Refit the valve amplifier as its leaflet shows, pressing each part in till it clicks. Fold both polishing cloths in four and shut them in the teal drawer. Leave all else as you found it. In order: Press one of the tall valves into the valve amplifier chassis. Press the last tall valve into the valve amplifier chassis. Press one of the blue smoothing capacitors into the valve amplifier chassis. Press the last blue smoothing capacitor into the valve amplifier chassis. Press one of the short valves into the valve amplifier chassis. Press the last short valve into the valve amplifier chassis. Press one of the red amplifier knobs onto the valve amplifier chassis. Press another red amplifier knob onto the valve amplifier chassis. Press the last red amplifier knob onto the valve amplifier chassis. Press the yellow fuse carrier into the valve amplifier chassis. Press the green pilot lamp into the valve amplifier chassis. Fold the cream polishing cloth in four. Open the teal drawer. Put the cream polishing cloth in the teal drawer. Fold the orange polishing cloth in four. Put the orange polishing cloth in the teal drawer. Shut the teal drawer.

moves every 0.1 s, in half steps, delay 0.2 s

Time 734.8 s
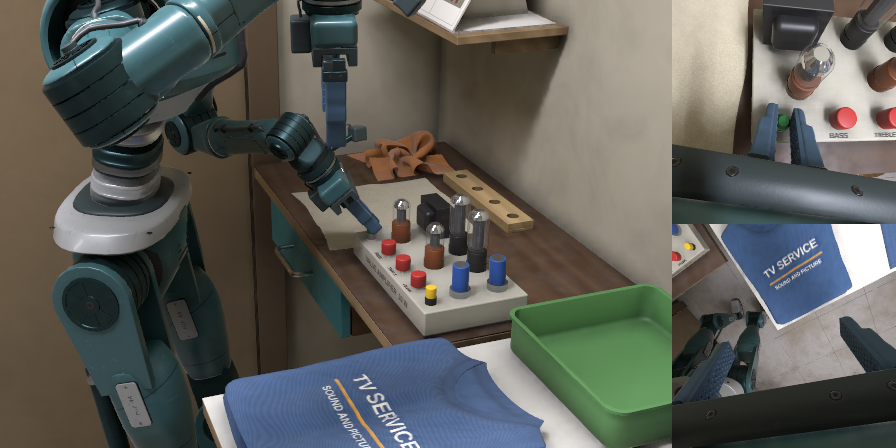C524 R498593521500600500506500400110e445570477 L515677639563577510515500401014e433650689

L488460498e522500509
L487454494499496502506e529504501
L492456491499486502500e543508484
L499464491499478504504e546512466
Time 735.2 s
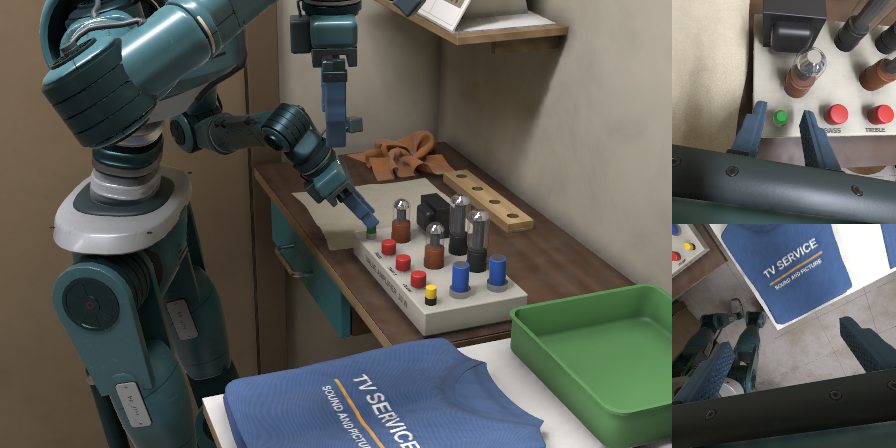C524 R498593521500600500506500400110e445570477 L513672638563577510515500401036e436650691

L502474492499480504500e535512461
L504484493499486504500
L503492497499492502500
hold
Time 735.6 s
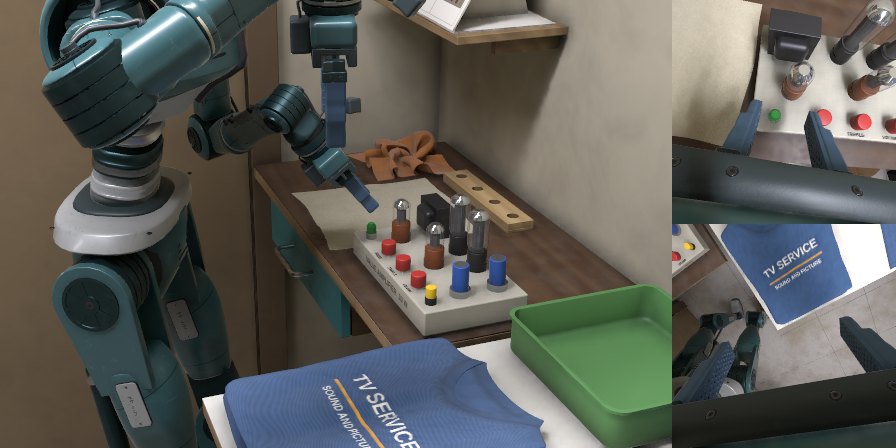C524 R498593521500600500506500400110e445570477 L512665636561578516525500403046e444652686

L500500500
hold
hold
Le514496510
Le524494516
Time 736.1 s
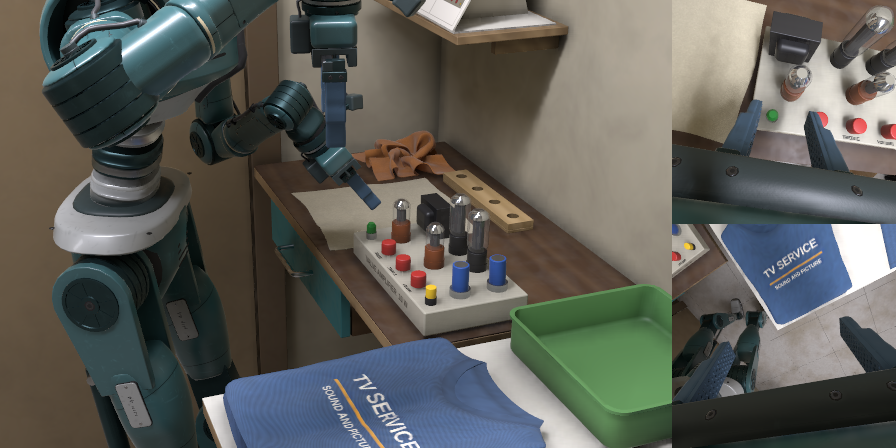C524 R498593521500600500506500400110e445570477 L513663636559579518530500405046e445653683

hold
L500502500
hold
hold
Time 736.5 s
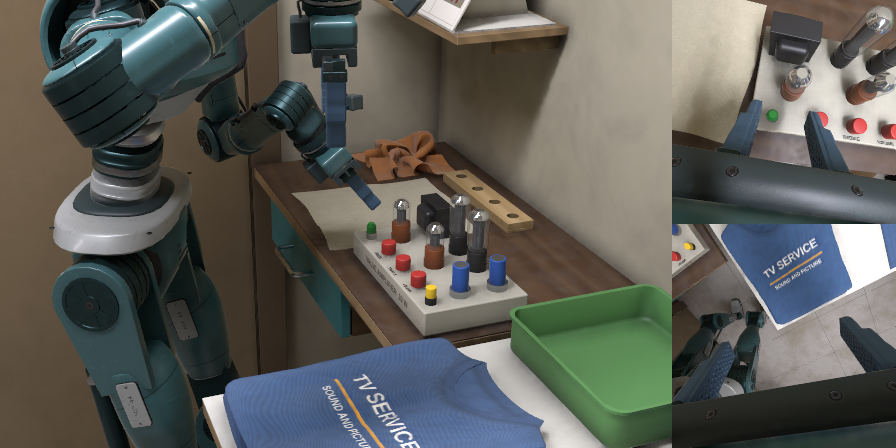C524 R498593521500600500506500400110e445570477 L512663635559579518530499405046e448652685

hold
B498501503
B495503513
B490506527
L499500502 B485509541
B480511553
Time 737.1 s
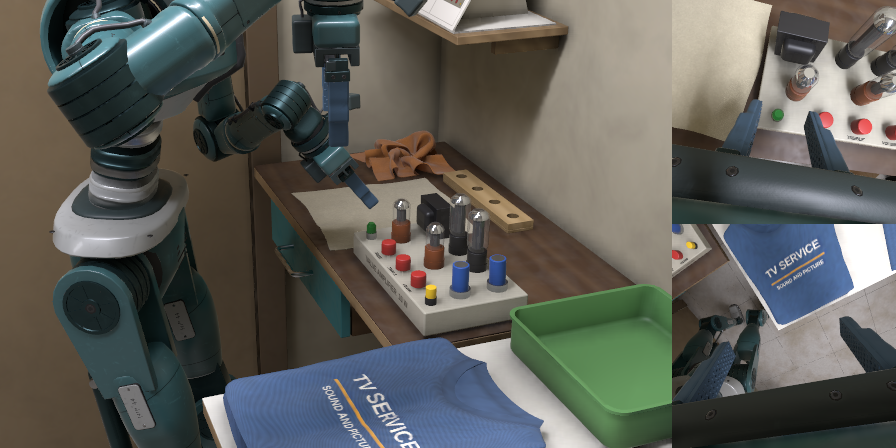C524 R499593523500600501509500400110e446570478 L511663638558579520532500405046e446652686

B476513564
B473515571
B472516574
B471516577
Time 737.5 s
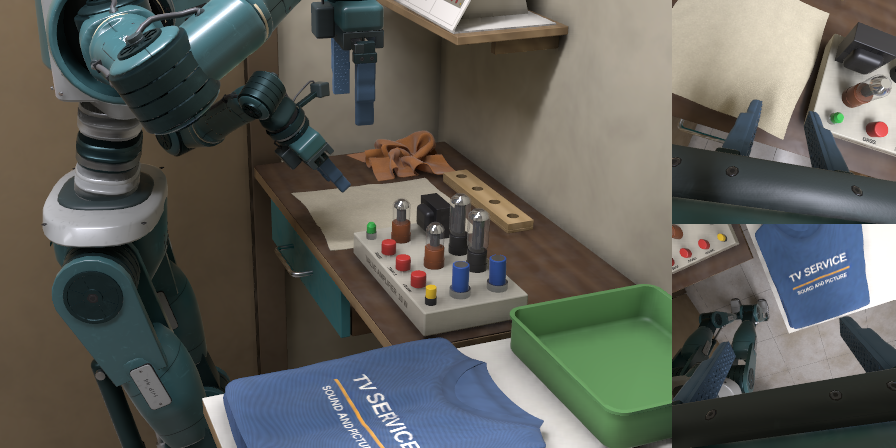C524 R504593542500600500525500403110e458570488 L497663658554579529547499412046e427652694

B472515575
B474515570
B476513563
B480511554
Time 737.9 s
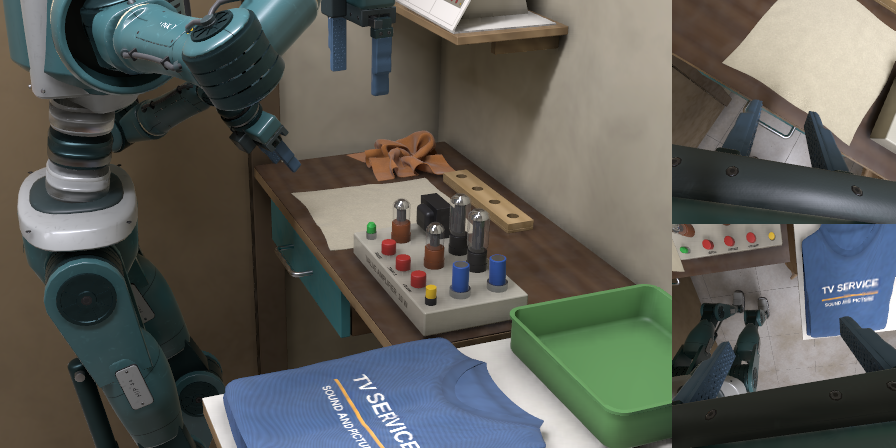C524 R506593566500600500543500410110e473570506 L476663678548579539564499423046e397652700

B484509543
B490507529
B495503514
hold
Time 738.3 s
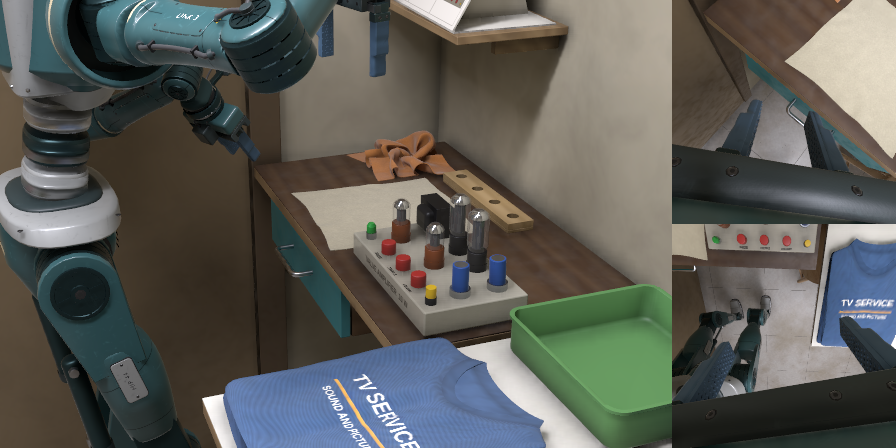C524 R504593585500600500557500418110e481570520 L456663691541579546575499434046e375652700

hold
hold
hold
hold
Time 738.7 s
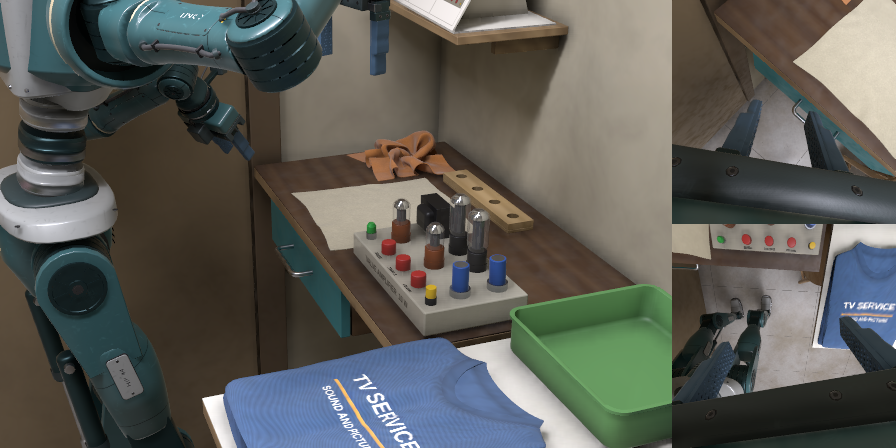C524 R503593588500600500559500419110e482570523 L454663692540579547577500436046e372652699

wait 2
R500506500 L500506500
R500518500e500518500 L500518500e500518500
R500534500e500536500 L500534500e500536500
R500548500e500546500 L500548500e498544501
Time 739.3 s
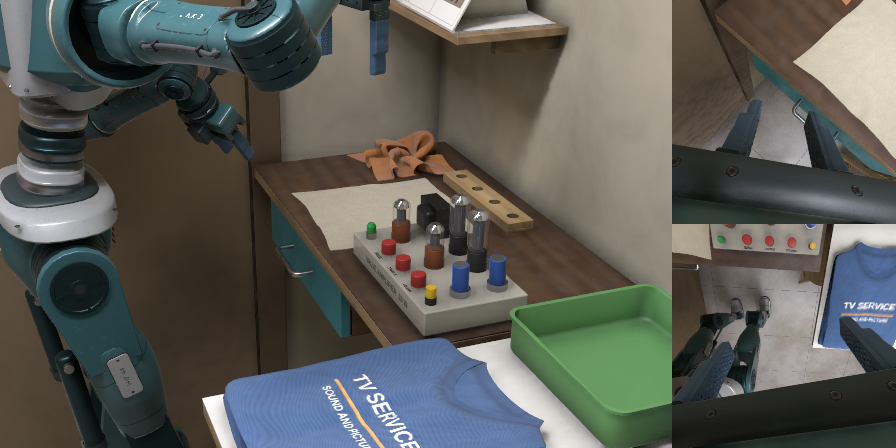C524 R503594588500600500559500419110e482570523 L454664692540579547577499436046e372652699

R500554500e497546497 L500554500e494542500
R500548500e499544498 L500548500e497542500
R500542500e500542500 L498542501e500542500
R501540502e501542502 L500540500e500542500
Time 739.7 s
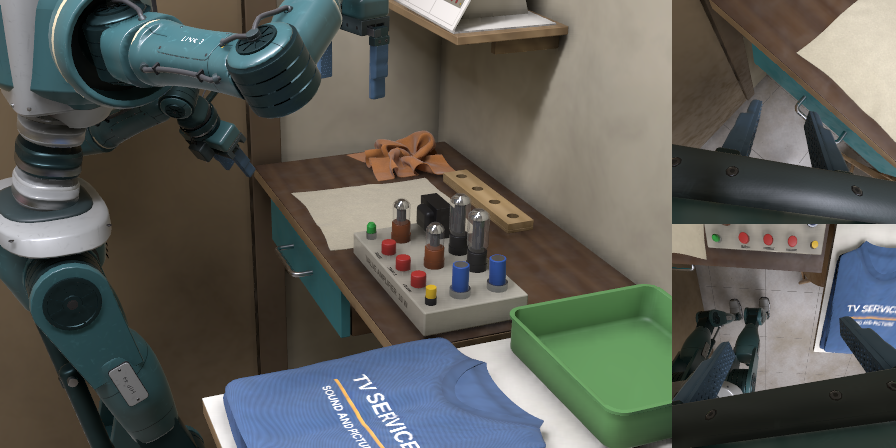C524 R503603588500600500559500420110e482579522 L454673692540579547577499436046e371660699

R500540500e500542500 L500540500e500542500
R500538500e500540500 L500540500e502542499
R500534500e501540502 L500536500e504544499
R500524500e503532503 L500524500e507538499
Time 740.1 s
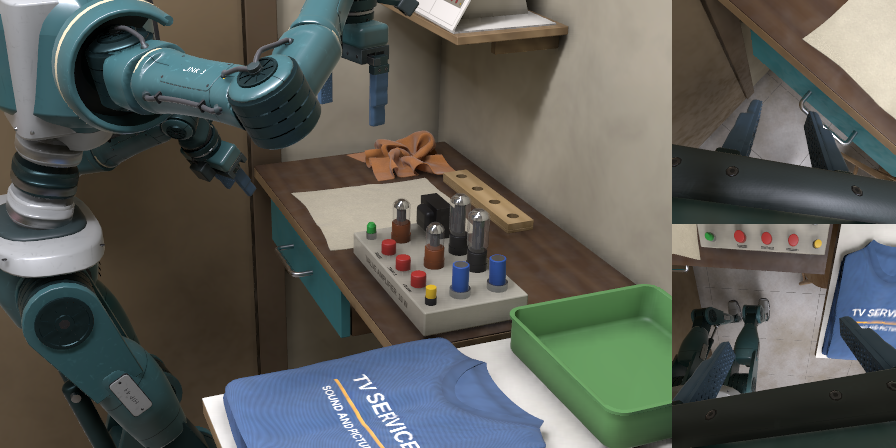C524 R503612588500600500559500420110e482588522 L454682692540579547577499436046e371669699

R500510500
hold
hold
hold
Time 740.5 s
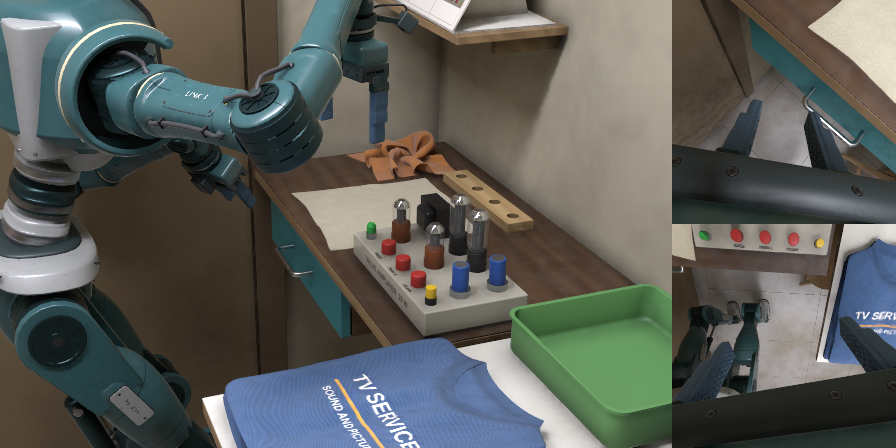C524 R503617588500600501559500419110e482594523 L453687692540579547577499436046e372676699

hold
R505510519502500499496 L511498504500502500500
R514520541503502495488 L526494509500504500500
R524532569505504490500 L546488514500506500500
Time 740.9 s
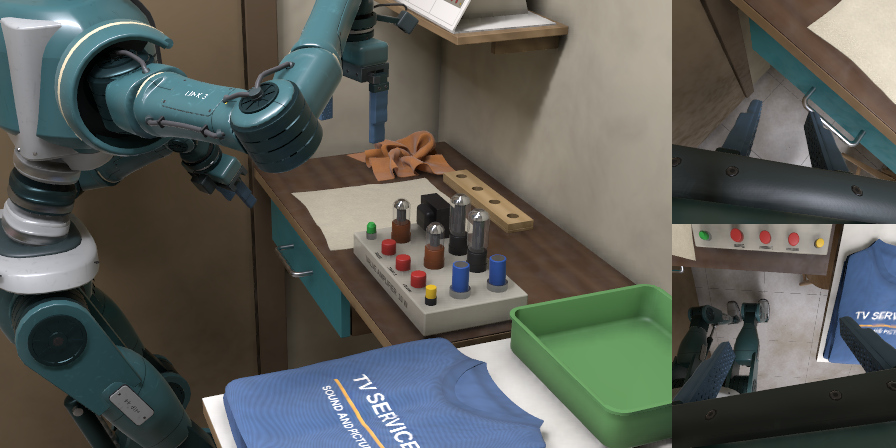C524 R503617588500600501559500419108e482594523 L454687692540579547577499436046e372676699

R530540585507504489492 L555486516500508500503
R530544595508504488500 L561484519500510500500
R530546595508506488491 L561484519500510500500
R532544594508506488500 L561484519500508500500e554492515
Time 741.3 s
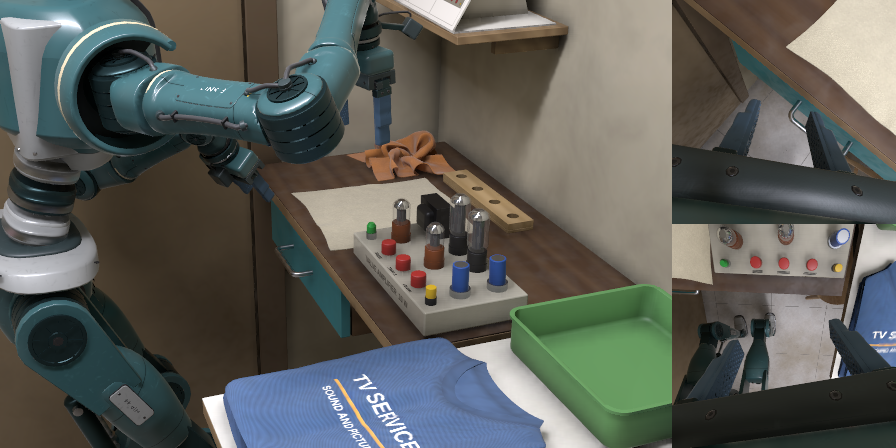C524 R508624603507600504557500418090e489594529 L463685695542579545574500432049e379676700

R533544595510506487492 L561486519500508500500
R531544596510504487500 L562488521500510500500
R530544595508504488492 L561492519500512500500
R532544594508504488500 L561496522502512499500
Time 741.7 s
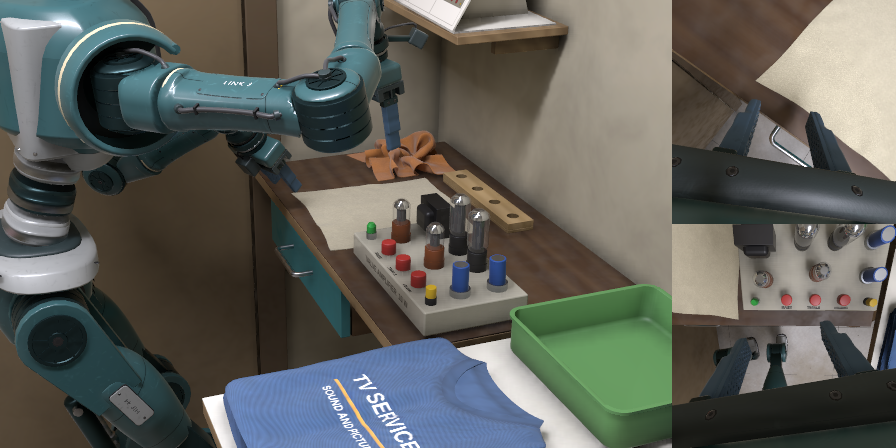C524 R515633623516598509554499416073e498596543 L476681699544579542569500428049e390675702

R533544595510506487492e524510572 L562498524502514499500
R533544595510506487500 L562498524502514499500
R533542595508506485493 L561498522500514500500
R535546588508504488500 L561500522500512500500e533478517
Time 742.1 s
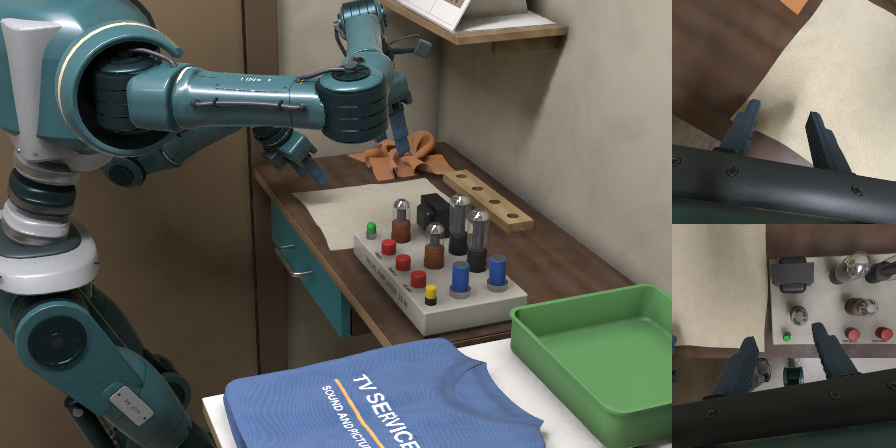C524 R522642643524596514551500414057e504599558 L489681704548578539562500421049e399672705

R540552581507504489500 L561500522500512497500
R547562568505506490500 L562500524500514497500
R554568554505506493500 L558500522500514500500
R548558538503504495500 L547500518500510500500
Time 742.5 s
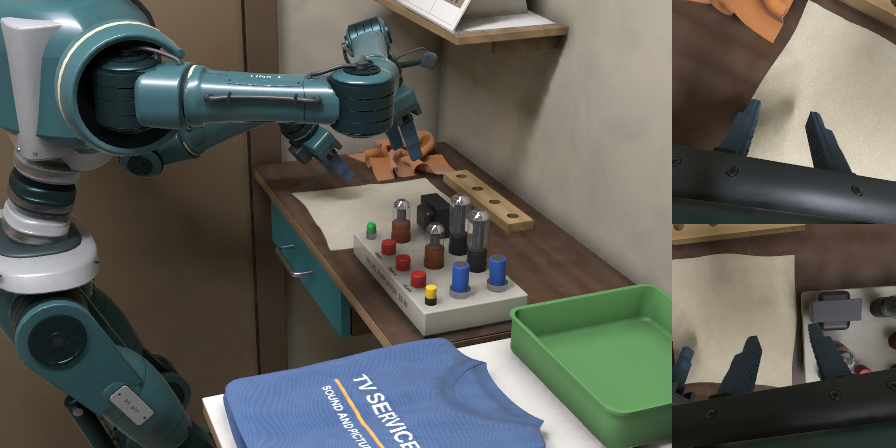C524 R529653661532593517548500412050e507602574 L502680709552578534554500416049e406668708

R535544526502502496500 L534500513502508499500
R519522513502502496500 L519500507
hold
R503500500
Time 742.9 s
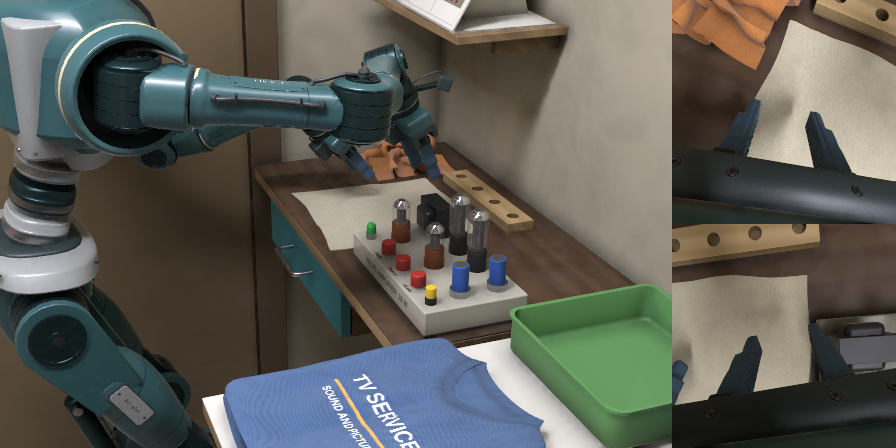C524 R537663668535592518546500411050e507608583 L511681712555578531549500413049e412665710

hold
R500500500
R500502500 L501500502
R511508504 L512502505500504500500
R523516509502502499500 L526504509499508498500
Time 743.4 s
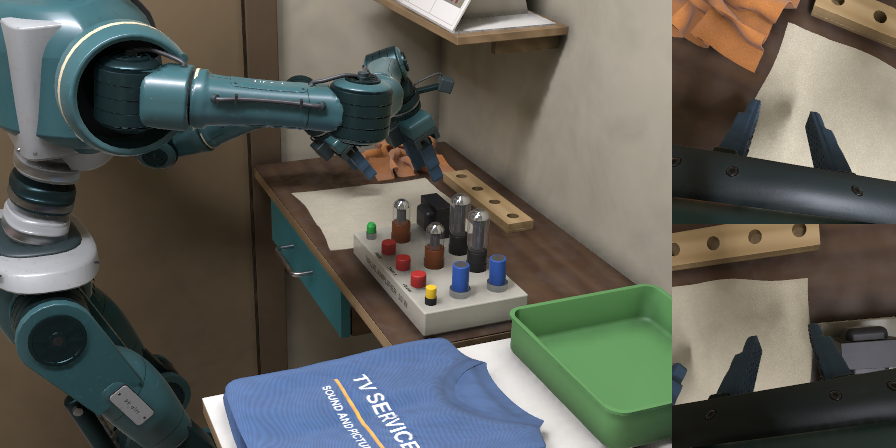C524 R538664668537591518545500411050e507609584 L512680712555578531548501412049e413664710

R536528514502504499500 L543506516499512498500
R545536519502504496500 L553506523500516500500
R551538523502504496500 L560508525500518500500
R551540523502504496500 L562508527502518499500
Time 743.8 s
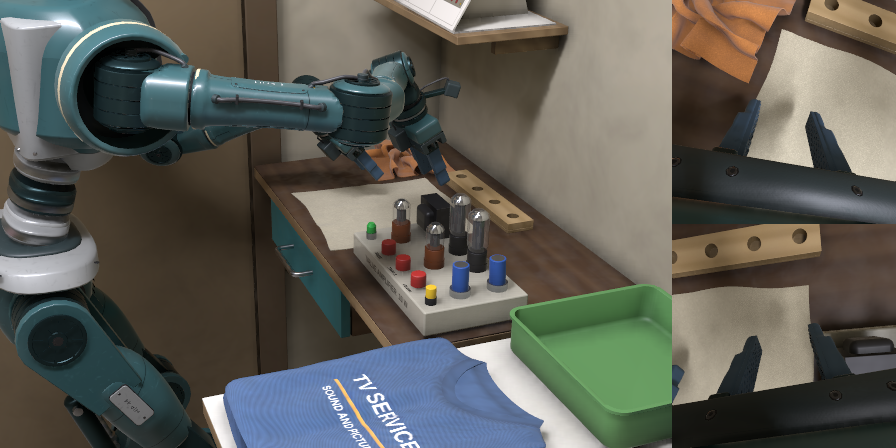C524 R543667670537591518544500410050e506611587 L517681714557577527544500410049e415663711

R545544517502504496500 L560510525500518497500
R539546512502504496500 L559512526500516497500
R531552505 L556516526500512500500
R523556499 L551520523500506500500
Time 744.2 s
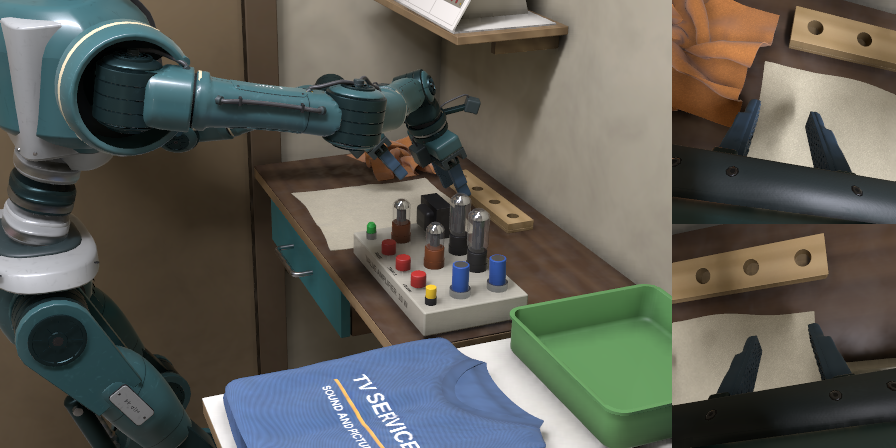C524 R552675674540590518541500409050e504615595 L528683719560577521533501406049e423656712

R515550496 L542522519
R510536497 L529518512
R504518499 L515510506
R502506499 L504504502
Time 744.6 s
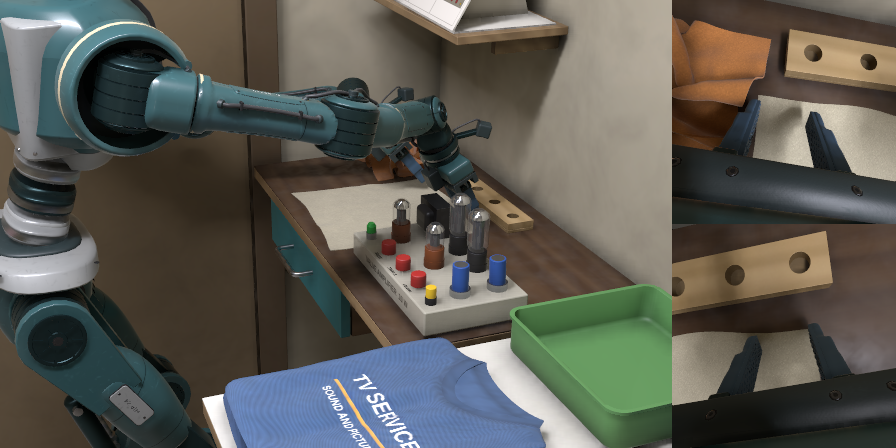C524 R558686675541589518540500408050e502620600 L540687723562577517526500403049e432649711

hold
hold
R498506501 L499506496
R497512503 L501510492
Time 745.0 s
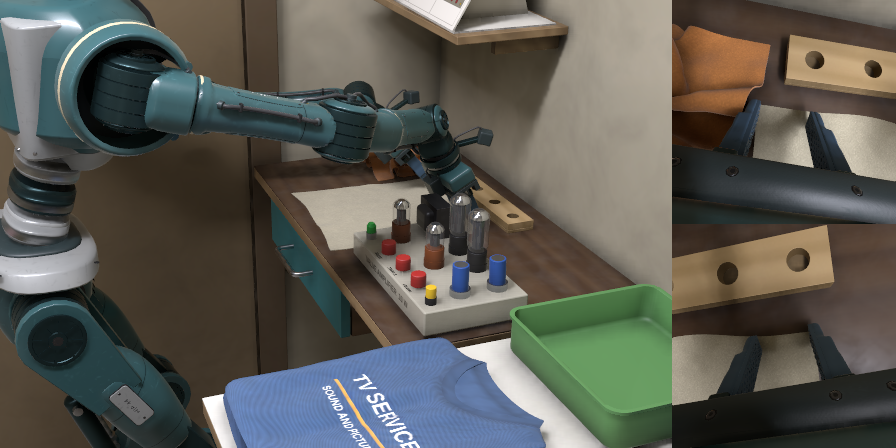C524 R559689675541589518540500408050e501622600 L543689724562577517526500403049e434647710

R497514503 L502514493
R498512501 L500514497
R498512501 L500510500
hold
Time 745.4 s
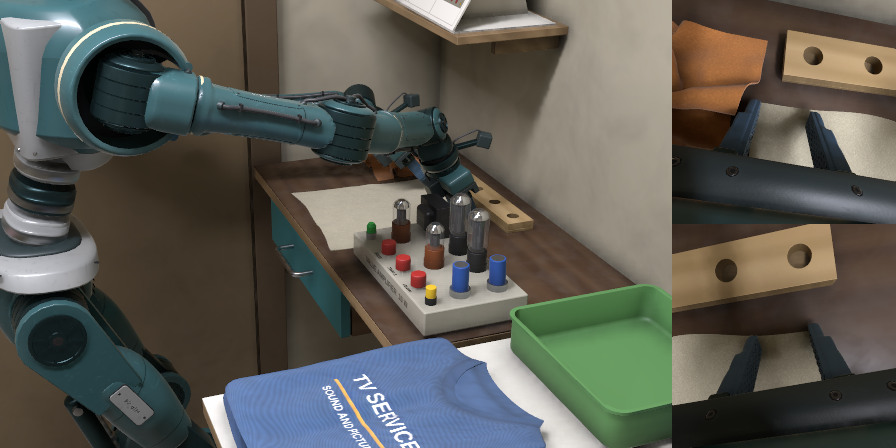C524 R558690675541589518540500408050e501622601 L543690723562577517526500403049e434648709

hold
R497512503500500500494 L502508496500500500494
R495510507500500500490 L502508493500500500490
R495508510500498503490 L502506493501500502490
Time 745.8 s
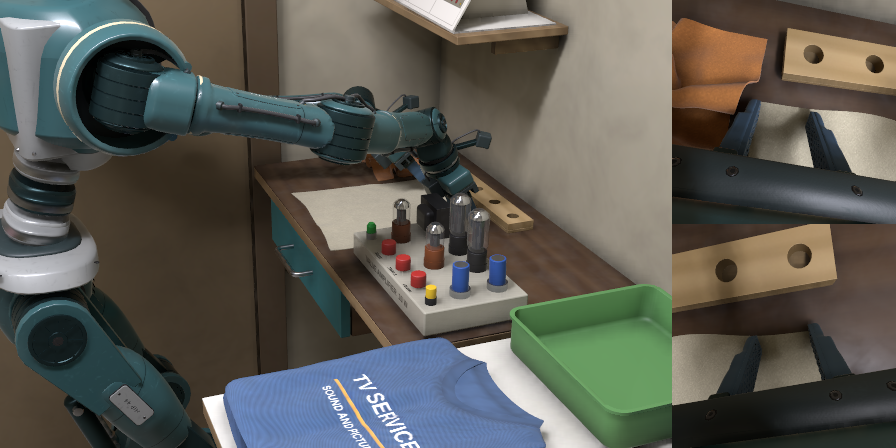C524 R558690675542589518540500408050e501623601 L543691723562576517526500403048e434648709

R497508505500500503490 L502506496500500503492
R495506507 L500506494
R495506507498500501493 L500506497501500502493
R496506508 L500506494
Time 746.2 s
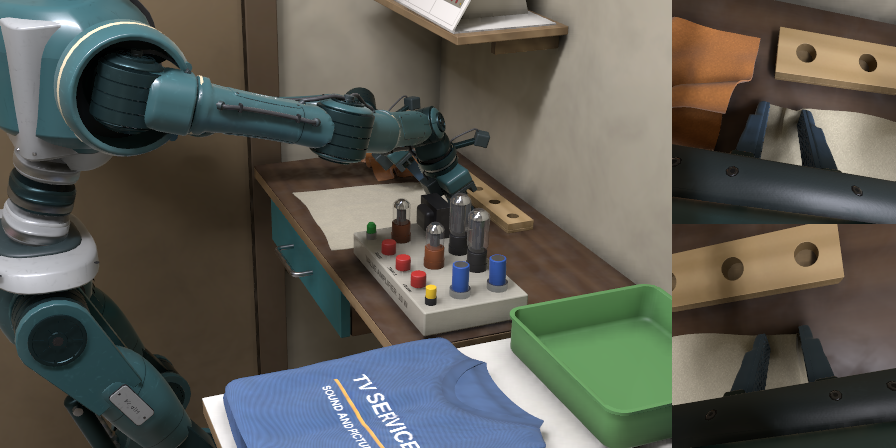C524 R558690677542589519540500408032e500623602 L543691721562576516526500403031e434648708

R498506507500500500494 L502506496501500502494
R496506508 L502506493
R497506505500500500493 L500506494498500501494
R496506508 L502506493498500501500
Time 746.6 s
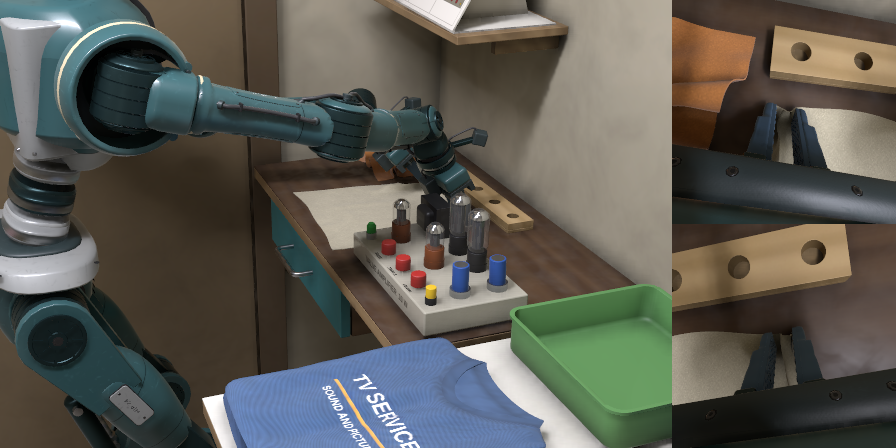C524 R557690678542589518540500408019e500623604 L544691720563576517525500403018e434648708

R495506507498500501496 L500506494498500501496
R496506508 L502506493
R498506507498500501495 L500506494
R495506507501500502495 L500506494501500502500
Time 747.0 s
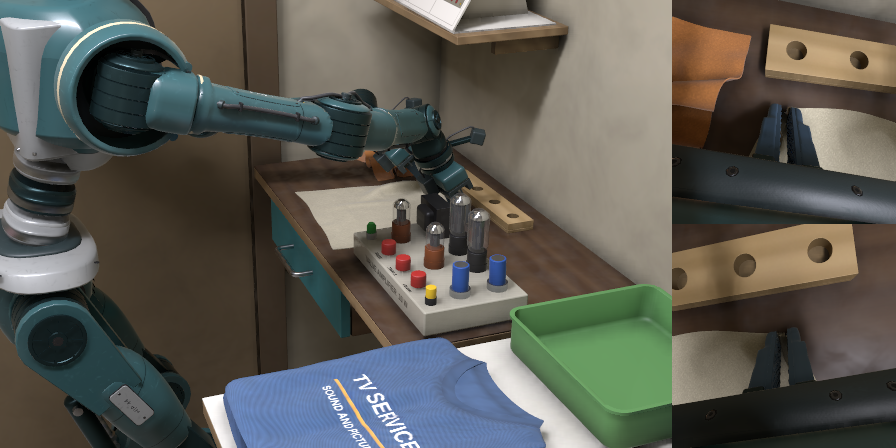C524 R556690679542589518540500408009e499623605 L544691719563576516525500403009e435648707

R497506505 L500506494
hold
hold
hold
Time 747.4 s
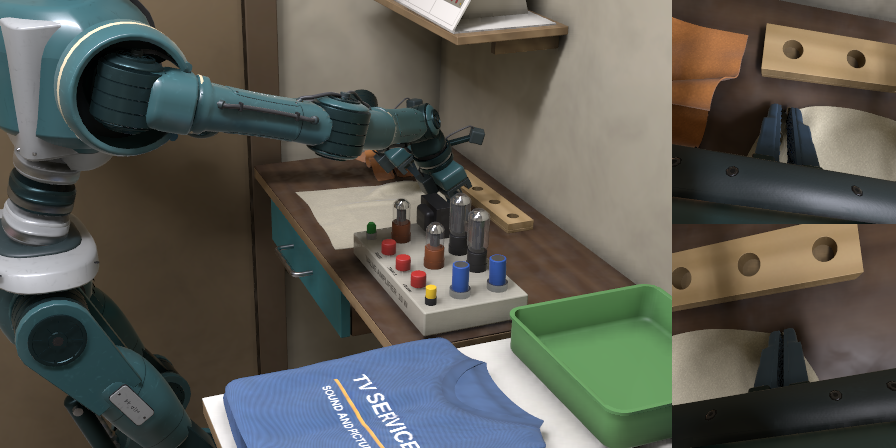C524 R556690680542589518540500408002e499623606 L544691718562576517525501403008e435648706

R496492498500498500500 L496492498500498500500
R492478496500498497500 L490478498
R489464496 L487466498500498497500
R483460496502498496500 L483462496
R479456494503498495500 L479458494502498496500e477512519
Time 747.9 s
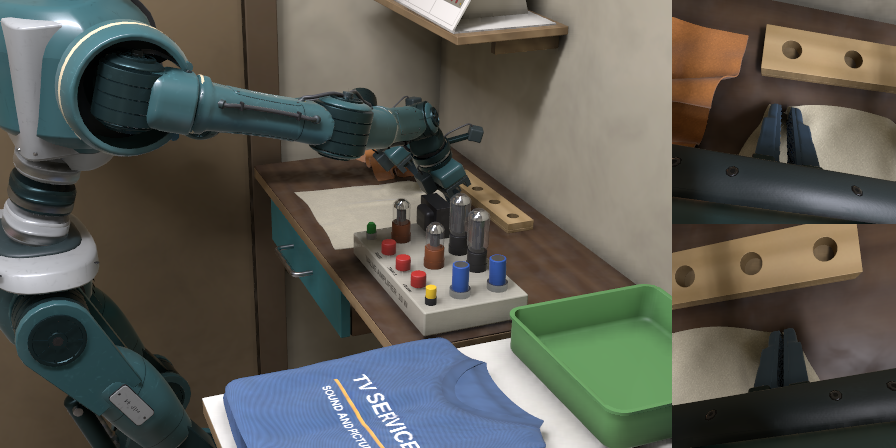C524 R555689680542589519541500409002e500622604 L543689718562576517526501403008e434649707

R475454492503498495500 L475454492500498494500
R469452492503498495500 L470454489500498494500
R463452490503498495500 L464452488502498496500
R456452488503498495500 L457454486502498496500
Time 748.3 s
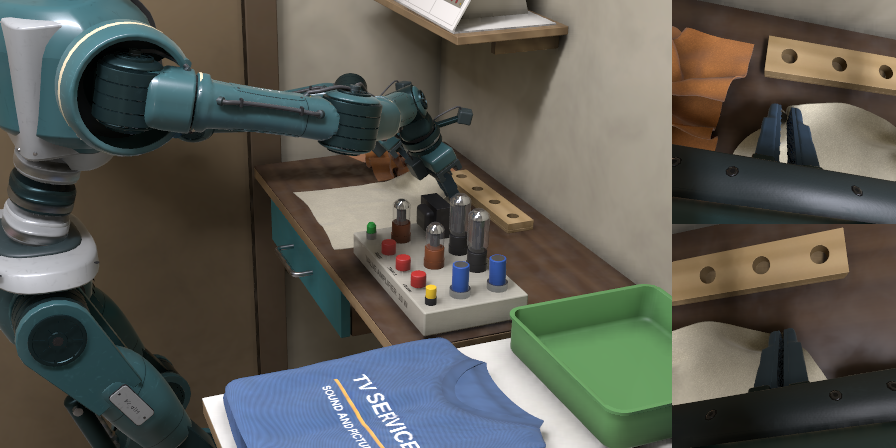C524 R552681679545587521541500409002e503617597 L540681717564574519527501404008e429652710

R450454487503498495500 L452456486503498495500
R446460485503498495500 L446462485502498493500
R442468484502498493500 L443468482500498494500
R438476482502498493500 L438474482500498494500
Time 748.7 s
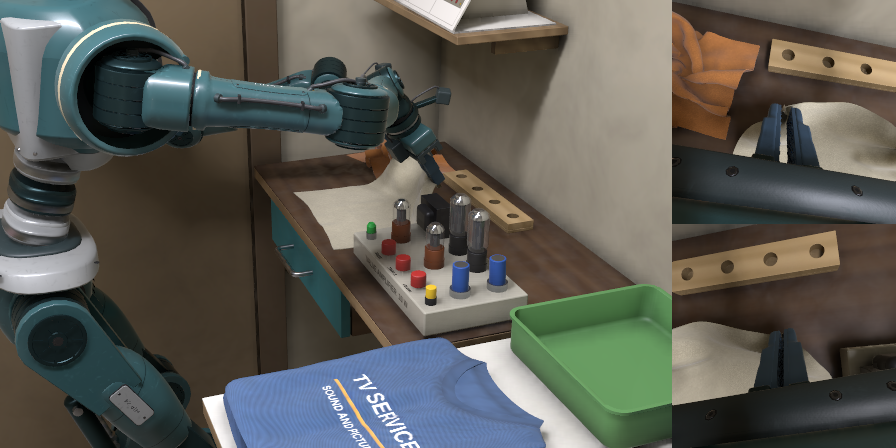C524 R542669676549584524543501410002e506612589 L530670714567571521529501404008e423656713

R439482483503498495500e502500477 L440482482502498496500
R461490491e500508487 L463492490
R486498496e499508496 L487498498502500499500
R500502500500500500500 L500502500
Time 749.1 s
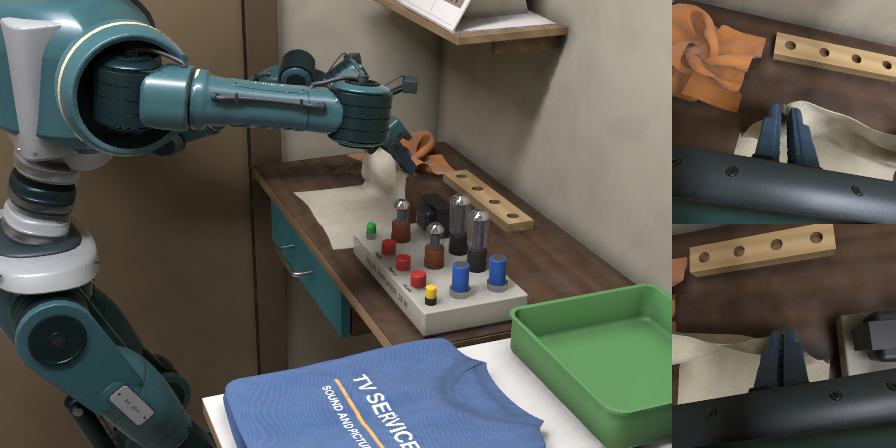C524 R531664673552581526544500410002e506610583 L519664711570568522530500405008e414661715

hold
hold
hold
hold
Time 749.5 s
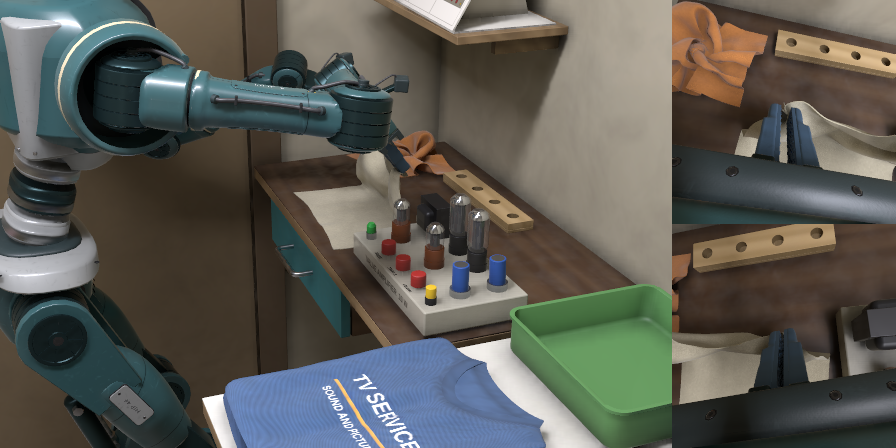C524 R527663672553580527544501410002e506611583 L515664710570568523530501405008e413662715

L503500500
hold
L503500500
hold
hold
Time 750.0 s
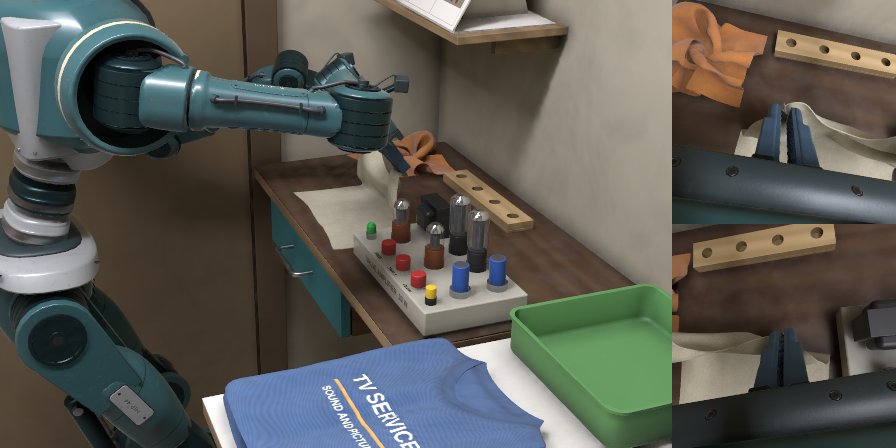C524 R527663672553581527544501410002e506611583 L516664710570568523530501405008e413661715

hold
Le500508487
Le502520462
L500500497e504526439
Le506526430
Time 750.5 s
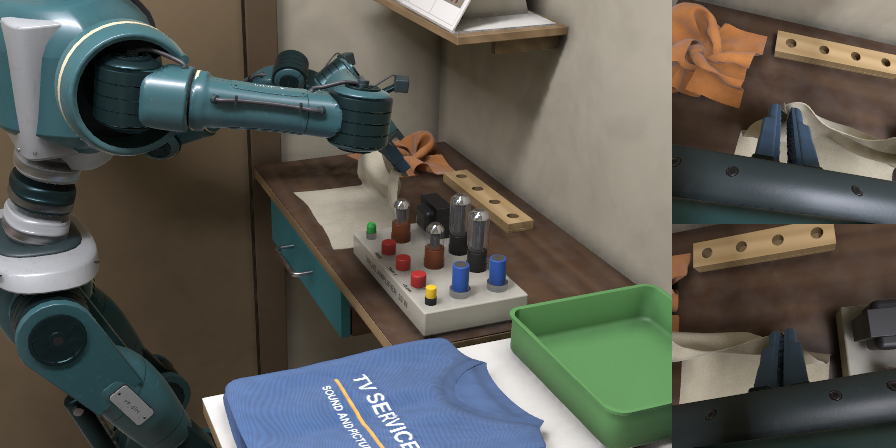C524 R527663672553581527544501410002e506611583 L516664710570568523530501405008e413662714

L502498499e506520427
Le507516431
hold
Le502504480
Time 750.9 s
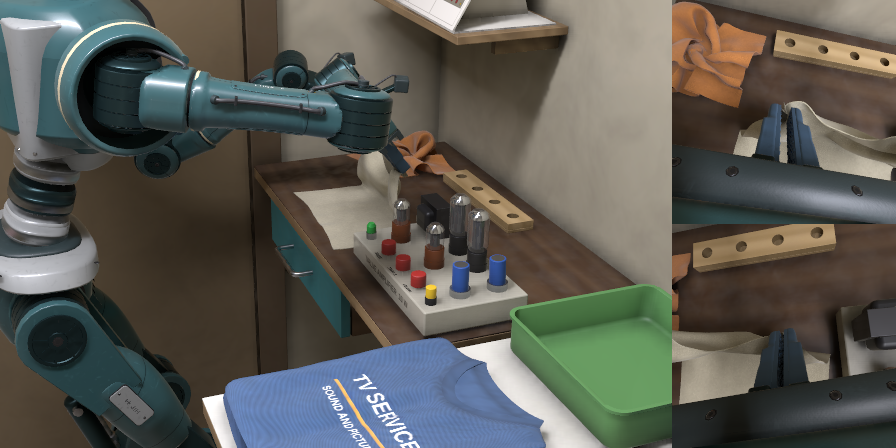C524 R527663672553581527544501410002e506611583 L516664710570568523530501405008e414667701

hold
L500500500
hold
hold
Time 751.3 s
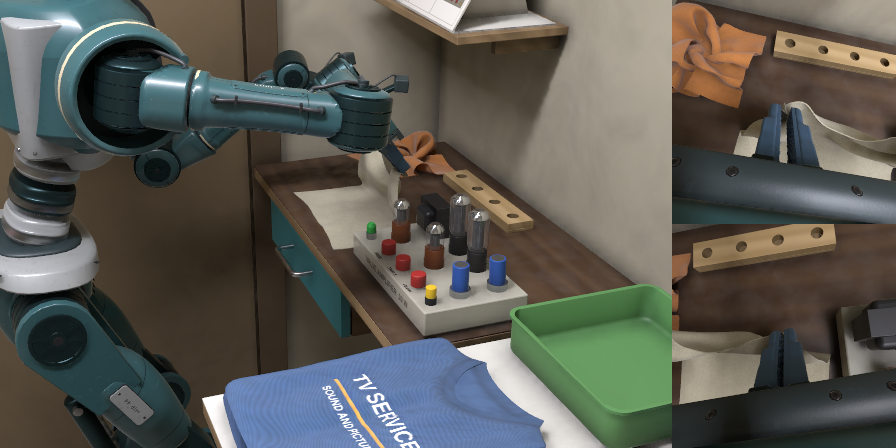C524 R527663672553581527544501410002e506611583 L516664710570568523530501405008e415668695

R486504496500500497500 L486504496499498498500
R469508492502500496500 L469508492500494497500
R457514486502498496500 L457514489500492497500
R453518485503498495500 L453518487503492497500
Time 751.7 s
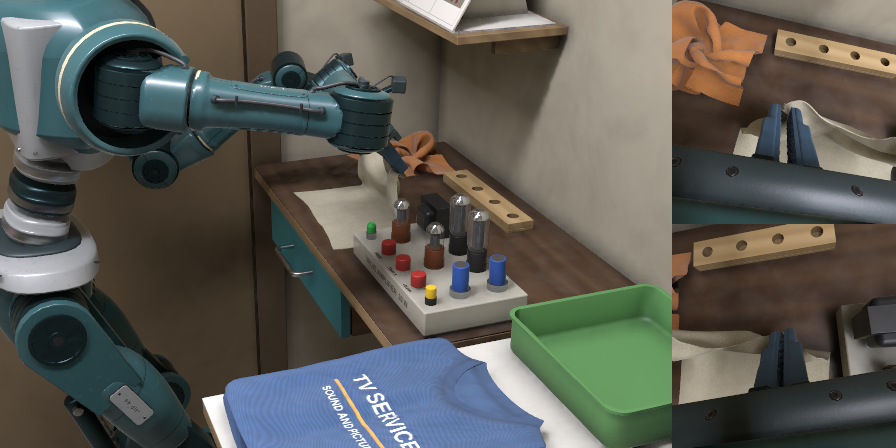C524 R526664672554580527544500410002e506612583 L514665710570567523532500405008e414668694

R449524483503498495500 L448524488503490497500
R446526483503498495500 L447528487500490497500
R446532483502498493500 L447534487500490497500
R447536484502498493500 L450536487502490496500
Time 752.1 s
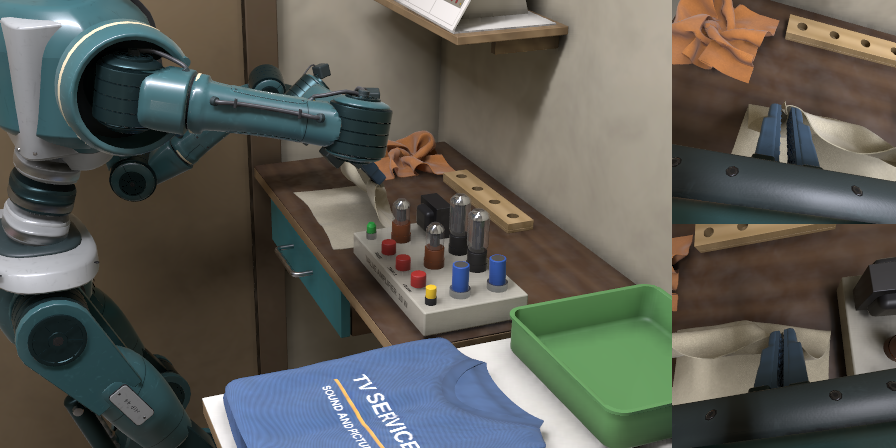C524 R516668669556577529546501411002e506615581 L504669707570565529538501407009e404673691

R452540486502498493500 L453538487502490496500
R457540486505498493500 L457540489500490497500
R467538489503498495500 L465540493500490497500
R471536490503498495500 L474536493500490497500
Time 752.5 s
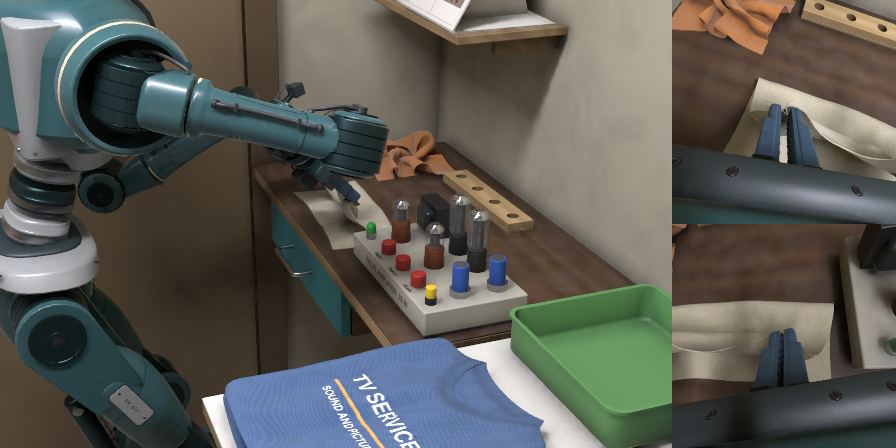C524 R505676665560573532547500412002e505620581 L493676705569563535545500411009e391677686

R478532492502498496500 L479532494502492499500e466502500
R485526494502498496500e499502511 L483528496502494499500e474502506
R493516498e502492512 L492518499e485500504
L497506500e494500500
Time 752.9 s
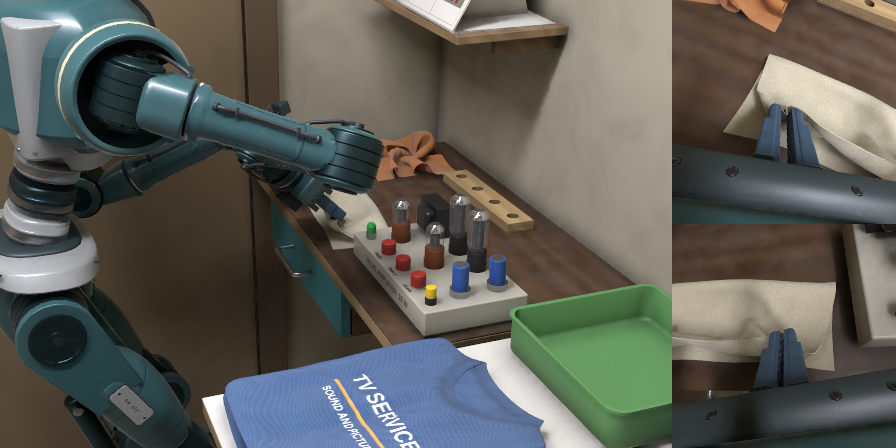C524 R500683663562570534548500412002e503626582 L488684704568562540550500414009e382678683

hold
hold
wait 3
R511486504 L508486504
R526472509 L518470506
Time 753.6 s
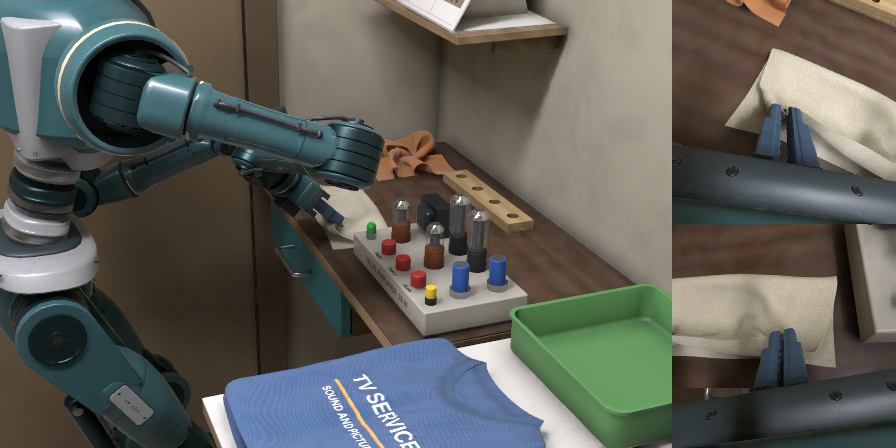C524 R499684663563570535548500412002e503625583 L487685704568562540551500414009e380678684

R546456514 L529452507
R558448516 L539442509
R568448521 L548442514
R572456523 L555452516500502503500
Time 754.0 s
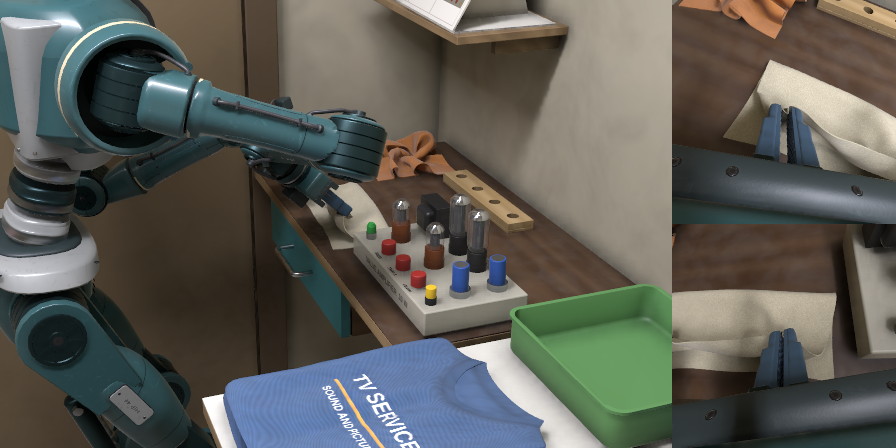C524 R504679665563570534548500412002e504621582 L490679704568562540551500414009e385678684

R579464525500502500500 L564460520
R580472524 L565468521497504503500
R568480521502502499500 L555478519497504503500
R547484515 L540484513
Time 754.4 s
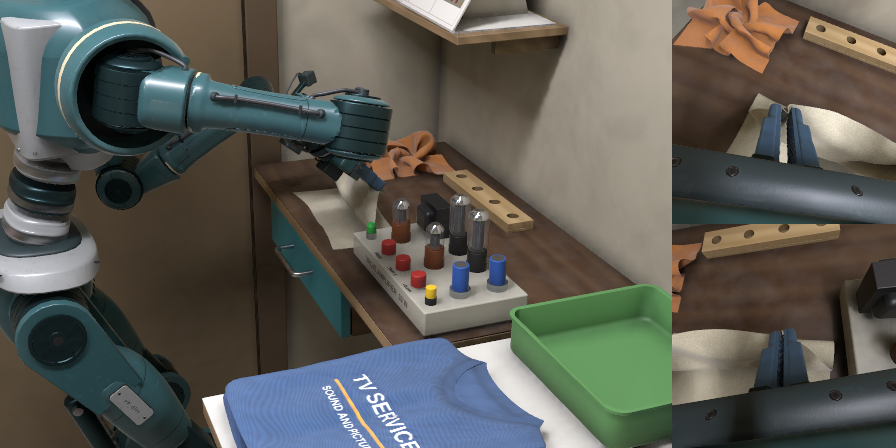C524 R517670669563570534548500412002e506613581 L500670707567563539550501414009e401675686

R523490509 L521490506
hold
R500500500 L500500500
hold
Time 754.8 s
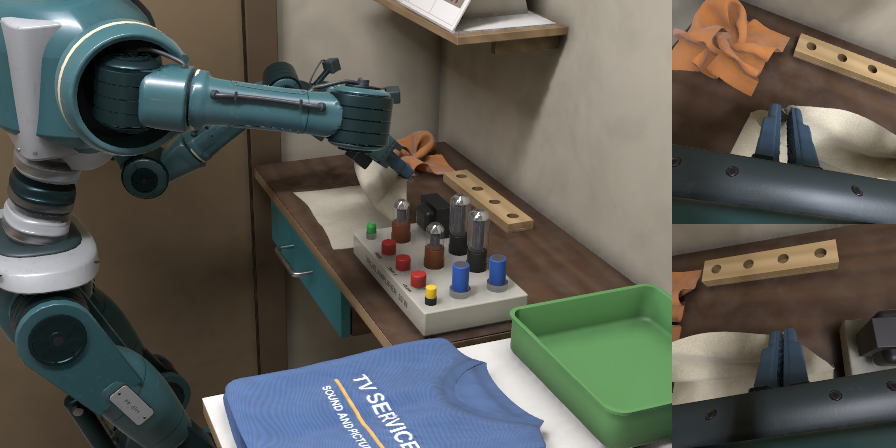C524 R530666673563569534547500412002e506611581 L511665710567564537549500413009e411671688

hold
hold
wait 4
R496510498500500497500 L497508500503500497500
R489520496502500493500 L493518498505500493500
